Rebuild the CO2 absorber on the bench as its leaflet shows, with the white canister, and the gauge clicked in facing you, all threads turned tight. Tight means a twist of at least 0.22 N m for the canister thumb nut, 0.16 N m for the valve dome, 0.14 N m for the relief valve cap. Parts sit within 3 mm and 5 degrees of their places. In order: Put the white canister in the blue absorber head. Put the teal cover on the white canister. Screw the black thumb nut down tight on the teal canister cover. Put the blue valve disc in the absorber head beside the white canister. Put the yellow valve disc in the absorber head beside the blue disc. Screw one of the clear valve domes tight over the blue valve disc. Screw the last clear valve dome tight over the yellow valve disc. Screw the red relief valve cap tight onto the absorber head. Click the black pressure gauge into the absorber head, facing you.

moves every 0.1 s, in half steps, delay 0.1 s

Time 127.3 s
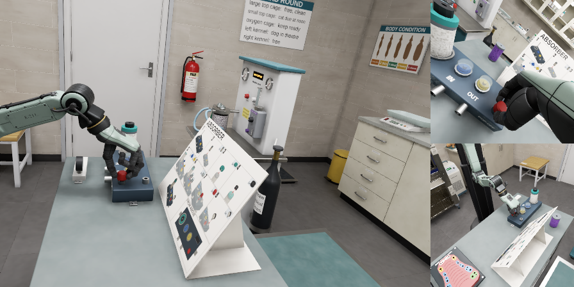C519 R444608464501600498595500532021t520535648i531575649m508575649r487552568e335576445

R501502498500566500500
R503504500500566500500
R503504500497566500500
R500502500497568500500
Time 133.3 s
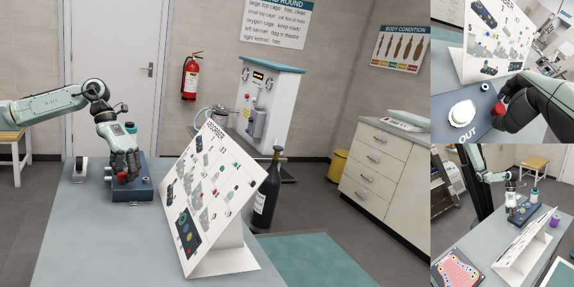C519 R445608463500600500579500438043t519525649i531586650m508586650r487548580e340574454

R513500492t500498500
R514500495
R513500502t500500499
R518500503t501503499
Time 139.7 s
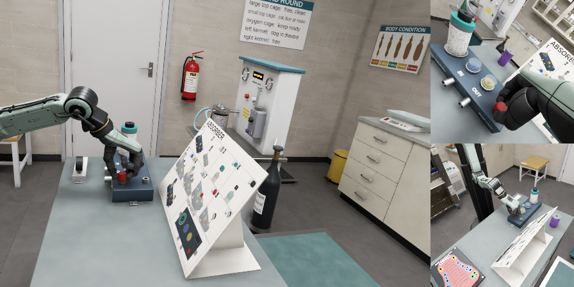C519 R444609464500600500580500560019t521536648i530574650m508574649r487549574e340574444

R502498501500500500500t504544479i497476491m498478490r500500497
R503498500t504542481i497477492m500480491r500501497
Rt503540482i498479492m501481491r500501497
R504498498500506500500t503538484i498480492m501483492r500501497
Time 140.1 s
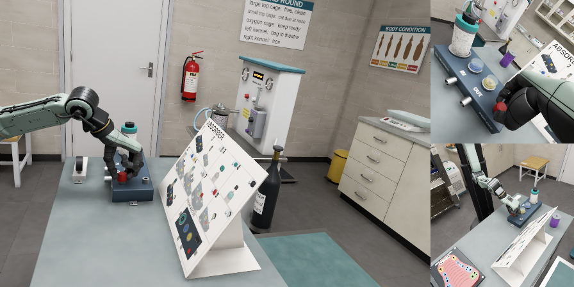C519 R444609464500600500580500560019t521536648i530574650m506573649r487549571e340574444

R503498500500518500500t502535486i498482493m501484493
R503498500500530500500t501532487i496484494m500485493r500501498
R503500500500536500500t501530489i496486495m500486494r499502499
R503500500498538499500t500529490i497487495m500487494
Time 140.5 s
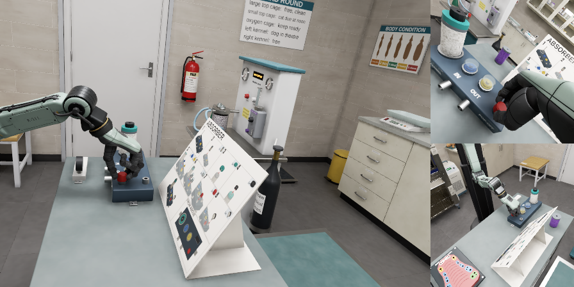C519 R444609464500600500588500548019t520535648i531573650m507574650r487550568e338575444

R503498500498538499500i497486495
R501500498500538500500t501530489
R501500498500536500500t502532488i497486495m499486493
R502498497500536500500t503534487i497484494m499484493
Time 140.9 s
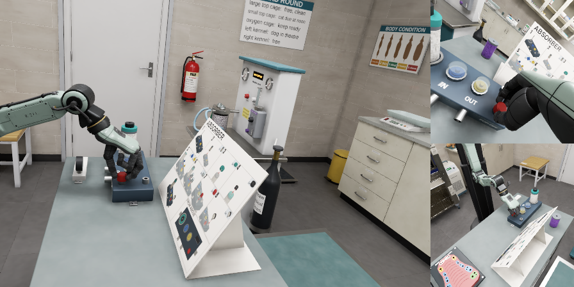C519 R444609464500600500598500518020t519535648i531573650m508574650r486552568e334576446

R502498497500536500500t503537485i497482493m499483492
R502500497498536499500t504538484m500482492
R502498497498536499500
R501498498500536500500
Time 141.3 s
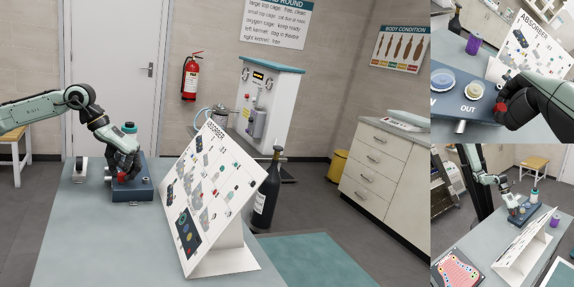C519 R444609464500600500600500491019t519535648i531573650m508574650r486552568e333576448

R501500498500536500500
R500498497499536502500t503536486m499483492
R500498497499536502500i497483494
R501500496500538500500t504534487i497484494m499483492
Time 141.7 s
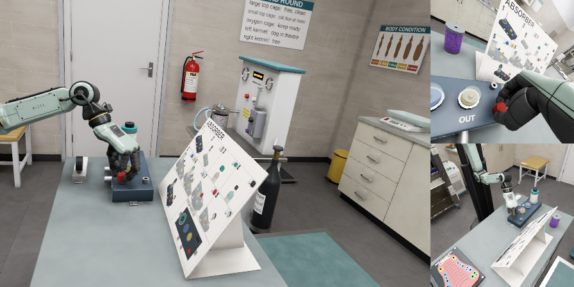C519 R444609464500600500595500468019t518535648i531573650m508575650r486552568e334576450

R501498496500538500500
R499498494499536502500t506532488i497486495m499484493
R501498496499536502500i497487495
R498498496499538502500t508531489
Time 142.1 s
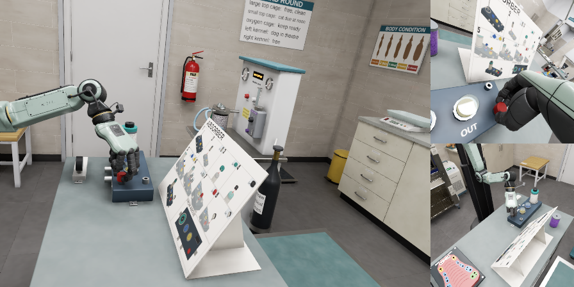C519 R445609464500600500583500444019t515535648i531572649m508575650r486552568e337575453

R498498496499538502500
R498498496499536502500t510531489
R496498495500530500500
R496498495500522500500
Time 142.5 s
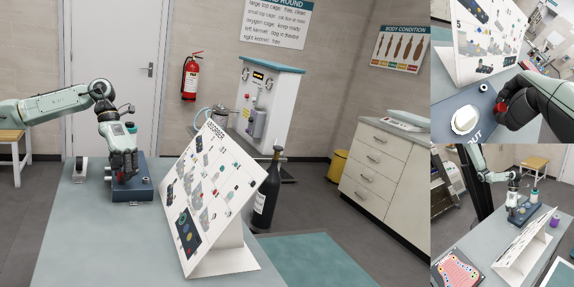C519 R445609464500600500565500424019t514535648i531571649m508575650r486552568e342573456

R496498495499512502500t512531489
hold
Rt513531488m500483492
hold
R498498496502506501500t514532488i497487495
